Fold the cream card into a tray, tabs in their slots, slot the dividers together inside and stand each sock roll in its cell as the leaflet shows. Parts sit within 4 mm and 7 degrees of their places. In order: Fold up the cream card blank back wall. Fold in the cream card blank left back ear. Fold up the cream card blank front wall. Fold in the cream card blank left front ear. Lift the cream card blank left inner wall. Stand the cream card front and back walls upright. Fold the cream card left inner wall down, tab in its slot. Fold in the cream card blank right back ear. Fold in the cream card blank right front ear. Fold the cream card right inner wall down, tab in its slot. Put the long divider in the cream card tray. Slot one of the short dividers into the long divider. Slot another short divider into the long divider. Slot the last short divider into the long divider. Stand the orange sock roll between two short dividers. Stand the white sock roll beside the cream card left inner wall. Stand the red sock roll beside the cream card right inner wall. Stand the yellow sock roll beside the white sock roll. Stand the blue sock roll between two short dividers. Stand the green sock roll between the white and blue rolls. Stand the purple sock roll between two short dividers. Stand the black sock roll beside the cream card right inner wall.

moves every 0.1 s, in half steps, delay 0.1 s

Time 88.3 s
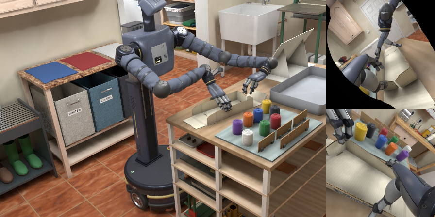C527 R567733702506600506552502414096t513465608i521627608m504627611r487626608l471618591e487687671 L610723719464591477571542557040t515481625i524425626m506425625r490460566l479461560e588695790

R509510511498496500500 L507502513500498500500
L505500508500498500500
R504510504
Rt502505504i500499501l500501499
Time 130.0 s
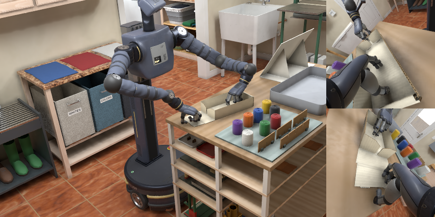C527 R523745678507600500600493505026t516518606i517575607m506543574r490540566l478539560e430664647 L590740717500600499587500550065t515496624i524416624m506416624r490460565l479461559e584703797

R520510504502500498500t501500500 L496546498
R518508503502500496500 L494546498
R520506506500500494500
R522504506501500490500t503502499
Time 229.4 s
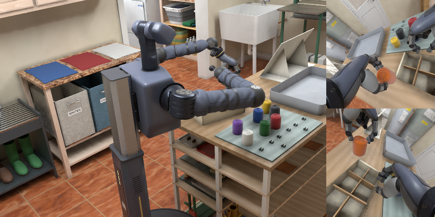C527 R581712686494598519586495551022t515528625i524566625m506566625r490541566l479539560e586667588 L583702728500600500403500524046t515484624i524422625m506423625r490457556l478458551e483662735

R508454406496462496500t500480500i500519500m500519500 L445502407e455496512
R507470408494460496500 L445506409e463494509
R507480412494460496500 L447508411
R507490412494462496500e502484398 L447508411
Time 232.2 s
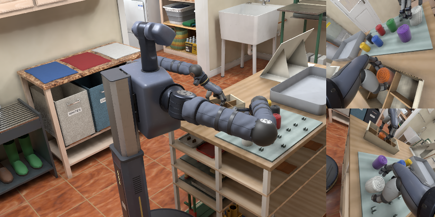C527 R586724611500600499492501600068t515505625i524588625m506588625r490541566l479539560e576664510 L557724685500600500403500524046t515484624i524423626m506423625r490457556l478458551e468670738

L500502500
hold
L498500500
Rt500504500i500495500m500496500 Lt500489498i499506499m500505499
Rm500495500 Lt500496500i500502500m500502500
Rt500504500i500494500m500495500 Lt500501500i500499500m500499500
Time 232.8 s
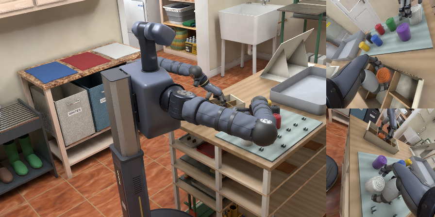C527 R586724611500600499492501600064t515507625i524586625m506586625r490541566l479539560e576664510 L557725685500600500403500524046t515484624i524423626m506423625r490457556l478458551e468671738

Rt500504500i500495500m500495500 Lt500502500i500497500m500498500
Ri500495500m500495500 Lt500503500i500496500m500496500
Rt500504500i500495500m500495500
Rt500504500i500495500m500495500
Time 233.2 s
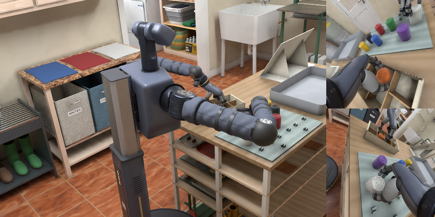C527 R586724611500600499492501600054t515511625i524579625m506580625r490541566l479539560e576664510 L557725685500600500403500524052t515487624i524419626m506420625r490457556l478458551e468671738

Rt500504500i500495500m500495500
Rt500499500i500501500m500495500 Li500499500r500501501l500500501
Rt500501500i500499500m501500500 Lr500502504l500501503
Rt500507499i499497499m500498499r500500499l500500499 Li500500499l501503504
Rt500514498i499494499m500496498r500500497l501500497 Li500501500r500501507l500501504
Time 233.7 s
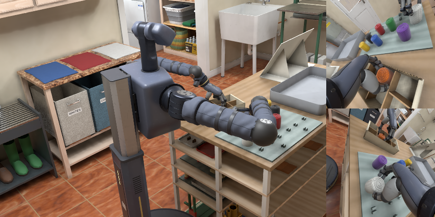C527 R586724611500600499492501600050t515511625i524577625m506576626r490541566l479539560e576664510 L557725685500600500403500524055t515488624i524418626m506419625r490458557l478459552e468671738

R500496500t501516498i499493499m500494498 L500496500r500501505l500501503
R500476500r500500497l501501497 L500474500r500500504l500500502
R500448500t501515498i500491499m500492499r500500497l501501497 L504450504r500500502l500500502e502474504
R500422502 L522442524500498498500r500500502e506468504
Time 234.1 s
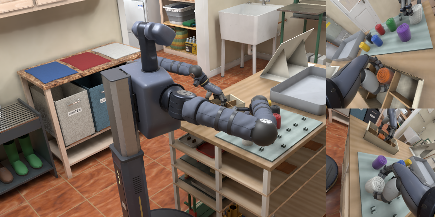C527 R586722611500600499492501600047t515514624i524576625m506576625r490540563l479539557e576664510 L557723685500600500403500524055t515488624i524419626m506419625r490460564l478461556e468670738

R499408508500502500500r500500497l500500498 L542448546500496500500l501500502
R501418536500504502500i499492499r500500497l500500498 L561464565500494500500
R500438568500506502500e541476562 L572480576500492500500r500500501
R502470595500510500500r500501497l500501498 L576490580500492500500l500500501
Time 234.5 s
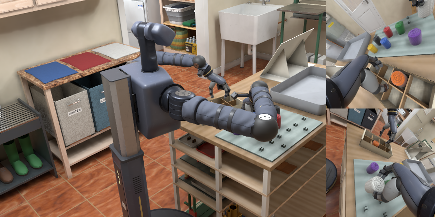C527 R586705614500600500494500600046t515514624i524576625m506575625r490540560l479540554e578659512 L565712694500600500402500521055t515488624i524419626m506419625r490460565l479461558e471665738

R502492604500512500500 L576490582500494500500
R499504606500510500500 L574488580500494498500l500500501e547492488
R499506606500510500500 L572488578500492498500
R501506608500512498500r499501499l500501499 L572488580500492498500
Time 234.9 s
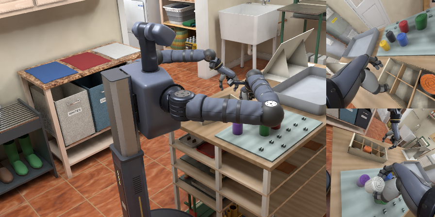C527 R587702635500600499501501600046t515514624i524576625m506575625r490541557l479541552e588657531 L581710711500600499401500516055t515488624i524419626m506419625r490460566l479461559e481664736

R501508608502512498500 L572488578502494500500
R501506608502512498500 L566490572502494500500
R501508608502512500500e505496607 L557490561502494498500
R501506608500512500500 L542492546
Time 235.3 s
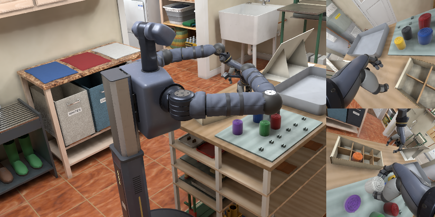C527 R587703658500600499509501600046t515514624i524576625m506575625r490542556l478542551e592657554 L596708727499600499401500512055t515488624i524419626m506419625r490460566l479461559e494664731

R501504608500512498500 L526494528502496498500
R499506606502510498500 L511498513
R500508604502510498500 L504500504
R501506590502510498500 L500500500500500500500
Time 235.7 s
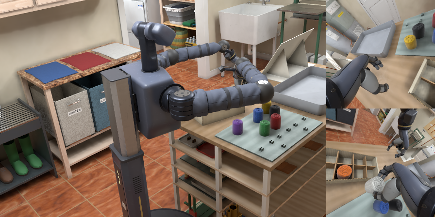C527 R587704681499600499517501598046t515514624i524576625m506575625r490542556l478542551e591656577 L603707734500600500400500509055t515488624i524419626m506419625r490460566l479461559e501663727

R502504572502508498500e474498570
R502504550502506500500
R501502532
R501502514
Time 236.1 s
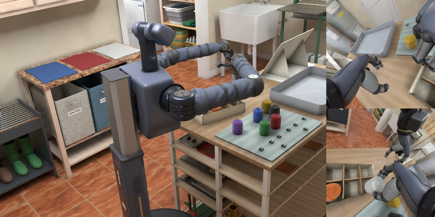C527 R587705697499600499523501597046t515514624i524576625m506575625r490542556l478542551e585657593 L603707734500600500400500509055t515488624i524419626m506419625r490460566l479461559e501663727

R502500504500502498500
hold
hold
R500520498502498500500
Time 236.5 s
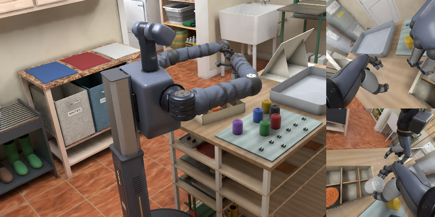C527 R588705699500600499524501597046t515514624i524576625m506575625r490542556l478542551e584657595 L603707734500600500400500509055t515488624i524419626m506419625r490460566l479461559e501663727

R502542498
R502556498
R502558500
R498558500t502515498m499493498r500501499
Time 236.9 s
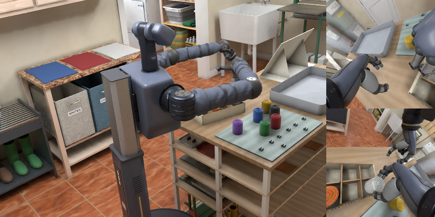C527 R588712699500600500523500597046t515514624i524576625m506575625r490542556l478542551e584661595 L603707734500600500400500509055t515488624i524419626m506419625r490460566l479461559e501663727

R498552500e496524500
R500538498e498514500
R500524500e498508500
R500514500 L500500500
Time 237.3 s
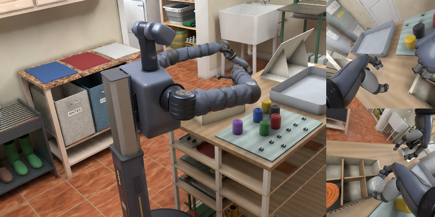C527 R588723699500600500523500597046t516514624i524576625m506575625r490543556l478542551e584666595 L603707734500600500400500509055t515488624i524419626m506419625r490460566l479461559e501663727

hold
hold
hold
Rt500508499i500496499m500497499 Lt500506500i500493500m501493500
Rt500501500i500499500m500499500
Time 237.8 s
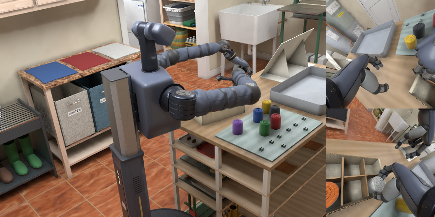C527 R588725699500600500523500597046t516514624i524576625m506575625r490543556l478542551e583667595 L603707734500600500400500509055t515488624i524419626m506419625r490460566l479461559e501663727

Rt500498500i500502500m500502500
Rt500497500i500503500m500503500 Lm500498500
Rt500497500i500504500m500504500
Rt500496500i500506500m500507500r500499502l500499501
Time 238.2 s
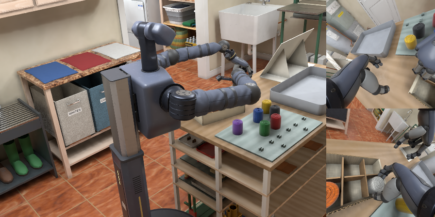C527 R588725699500600500523500597051t516512624i524578625m506577625r490543556l478542551e583667595 L603707734500600500400500509067t515494624i524412626m507412625r490460566l479461559e501663727

Rt500498500r500497503l501497503
Rt499500500m500506500r500498506l501498505
Rm501504500r500499504
Rm501504500r500500503l500500502
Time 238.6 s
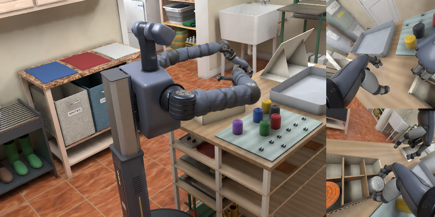C527 R588725699500600500523500597059t516509624i524583625m506582625r490540559l479539554e583667595 L603707734500600500400500509067t515494624i524412626m506412625r490460566l479461559e501663727

R500486500r500500502l500500502 L507500489
R500462500r500500502 L519500469
R511444485m500499500r500500502 L531498442
R529444458500504500500r500500502l500500502 L543498421e538490475
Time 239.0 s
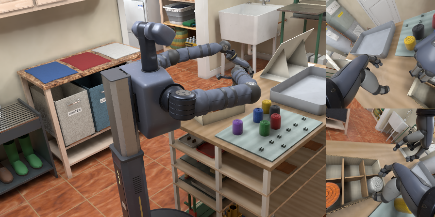C527 R588721699500600500523500597060t515510624i524583625m507586625r490540563l478539557e584665595 L605707731500600500400500509067t515494624i524412626m506412625r490460566l479461559e502663726

R550456434500508500500r500500502 L550498410e545490468
R561474419500508500500r500500502 L554498404e545490462
R567488411500508500500l501500501 L552500404
R567490411500508500500e521494413 L552500408
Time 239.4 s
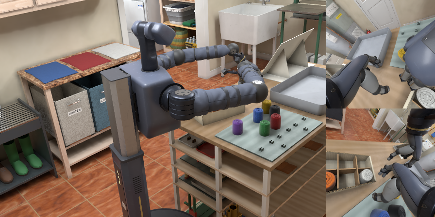C527 R597712687500600500528500596059t515510624i524584625m507585625r490540565l478539559e589660583 L614707713500600500400500509067t515494624i524412626m506412625r490460566l479461559e511661719

R567490413500508500500e515492417 L549498412
R567488413500508500500e510490421 L545498419
R567490411500508502500 L535500435
R567490411498508502500 L524502454
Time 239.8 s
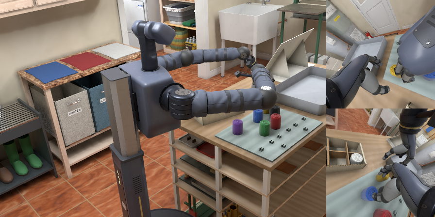C527 R611710668501600501533499594059t515510624i524584625m507585625r490540566l479539559e592659565 L625707694500600500400500509067t515494624i524412626m506412625r490460566l479461559e522660708

R563488419498508500500 L514498475
R554490428500508500500
R543494441500506500500
R531496458498504500500
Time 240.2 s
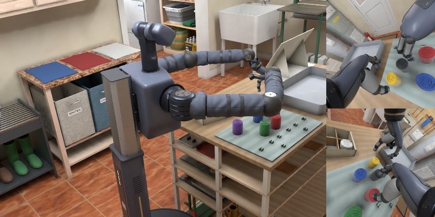C527 R624708650500600501539499592059t515510624i524584625m507585625r490540566l479539559e592659551 L628707688500600500400500509067t515494624i524412626m506412625r490460566l479461559e525660703

R518498477 L500500500
R507498493500502500500
hold
hold
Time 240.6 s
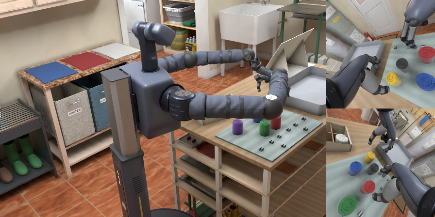C527 R629707644500600500541500591059t515510624i524584625m507585625r490540566l479539559e592660547 L628707688500600500400500509067t515494624i524412626m506412625r490460566l479461559e525660703

hold
R500528500t500496500i500505500m500504500e500502500 L498528500
R500554500498500500500 L498554500
R500562500 L498564500
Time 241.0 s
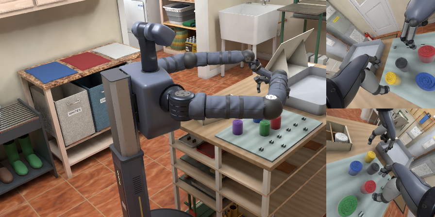C527 R629711644500600500541500591063t515508624i524586625m507586625r490540566l479539559e592660547 L628711688500600500400500509067t515494624i524412626m506412625r490460566l479461559e525661703

R500556502 L500554500
R498550500 L500550498
R498542500 L500542498e503512492
R498524500 L500524500e504506494
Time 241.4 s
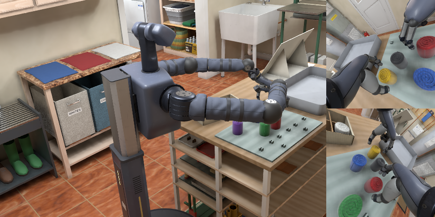C527 R629722644500600500541500591067t515506624i524588625m507588625r490540566l479539559e591665548 L628722688500600500400500509067t515494624i524412626m506412625r490460566l479461559e525668702

L498508500
L498502500
R500500500
Rt500505500i500495500m500496500 Lt500495500i500503500m500504500
